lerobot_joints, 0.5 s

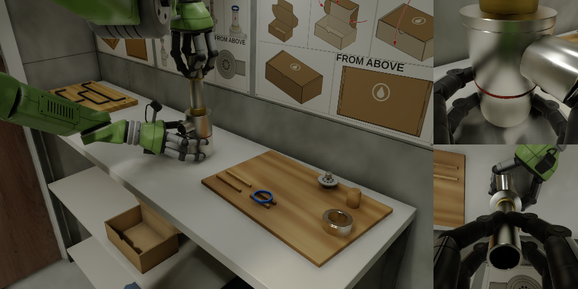R joints -18 22 33 56 124 142 65, 583 -41 215, 3 0 -100, 22 98 0, 0, tips 19 -7 145, 18 7 145, -18 10 145, -18 -12 146. L joints -8 10 11 33 120 -50 -23, 585 -41 32, 61 -75 -26, -78 -63 -1, 56, tips 18 36 146, 18 -36 146, -18 -36 146, -18 38 146. Torso joints 847. Base. Camera -93 -475 426, 78 44 -45, 48 -88 -3
{"right_j1.pos": -17.6, "right_j2.pos": 21.9, "right_j3.pos": 33.1, "right_j4.pos": 56.3, "right_j5.pos": 123.9, "right_j6.pos": 141.9, "right_j7.pos": 64.6, "right_grip.pos": 0, "right_thumb_x.pos": 19.3, "right_thumb_y.pos": -7.1, "right_thumb_z.pos": 144.5, "right_index_x.pos": 18.4, "right_index_y.pos": 6.9, "right_index_z.pos": 144.9, "right_middle_x.pos": -18.4, "right_middle_y.pos": 10.4, "right_middle_z.pos": 145.4, "right_ring_x.pos": -18.4, "right_ring_y.pos": -12.1, "right_ring_z.pos": 145.8, "left_j1.pos": -8.3, "left_j2.pos": 10.5, "left_j3.pos": 10.8, "left_j4.pos": 33.5, "left_j5.pos": 119.9, "left_j6.pos": -50.0, "left_j7.pos": -23.2, "left_grip.pos": 44, "left_thumb_x.pos": 18.5, "left_thumb_y.pos": 36.3, "left_thumb_z.pos": 146.0, "left_index_x.pos": 18.4, "left_index_y.pos": -35.6, "left_index_z.pos": 146.0, "left_middle_x.pos": -18.4, "left_middle_y.pos": -36.5, "left_middle_z.pos": 146.2, "left_ring_x.pos": -18.4, "left_ring_y.pos": 37.9, "left_ring_z.pos": 146.0, "t1.pos": 847.5, "forward.pos": 0.0, "left.pos": 0.0, "turn_left.pos": 0.0}

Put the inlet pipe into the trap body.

{"right_j1.pos": -17.7, "right_j2.pos": 22.3, "right_j3.pos": 30.4, "right_j4.pos": 57.0, "right_j5.pos": 126.3, "right_j6.pos": 138.7, "right_j7.pos": 67.1, "right_grip.pos": 0, "right_thumb_x.pos": 18.2, "right_thumb_y.pos": 4.0, "right_thumb_z.pos": 139.1, "right_index_x.pos": 18.4, "right_index_y.pos": -12.5, "right_index_z.pos": 134.5, "right_middle_x.pos": -18.4, "right_middle_y.pos": -10.4, "right_middle_z.pos": 135.1, "right_ring_x.pos": -18.4, "right_ring_y.pos": 10.9, "right_ring_z.pos": 134.5, "left_j1.pos": -8.3, "left_j2.pos": 10.7, "left_j3.pos": 10.5, "left_j4.pos": 33.3, "left_j5.pos": 120.5, "left_j6.pos": -50.3, "left_j7.pos": -23.7, "left_grip.pos": 33, "left_thumb_x.pos": 18.6, "left_thumb_y.pos": 5.0, "left_thumb_z.pos": 136.0, "left_index_x.pos": 19.4, "left_index_y.pos": 12.0, "left_index_z.pos": 124.3, "left_middle_x.pos": -17.4, "left_middle_y.pos": 11.1, "left_middle_z.pos": 125.4, "left_ring_x.pos": -17.4, "left_ring_y.pos": -8.7, "left_ring_z.pos": 128.8, "t1.pos": 847.4, "forward.pos": 0.1, "left.pos": -0.1, "turn_left.pos": 0.0}
